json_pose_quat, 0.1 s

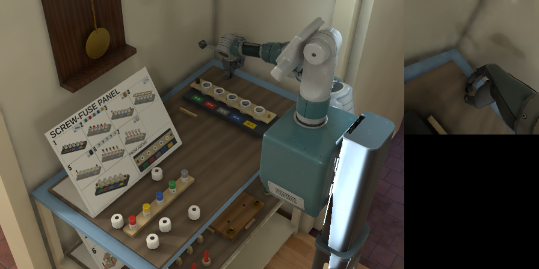R 659 -529 33, 0 1 -100, 34 -94 -1, 31, tips 15 24 124, 23 70 125, 7 70 125, -10 40 66, -21 39 60. Base. Camera -354 931 1309, 46 -58 -67, -79 -62 0
{"arm": {"position": [0.659, -0.529, 0.033], "rotation": [0.005, -0.985, -0.174, -0.003], "gripper": 0.031, "thumb": [0.015, 0.024, 0.124], "index": [0.023, 0.070, 0.125], "middle": [0.007, 0.070, 0.125], "ring": [-0.010, 0.040, 0.066], "little": [-0.021, 0.039, 0.060]}, "base": [0.000, 0.000, 0.000]}

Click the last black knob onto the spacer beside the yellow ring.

{"arm": {"position": [0.659, -0.530, 0.032], "rotation": [0.005, -0.985, -0.173, -0.004], "little": [-0.021, 0.039, 0.059]}}
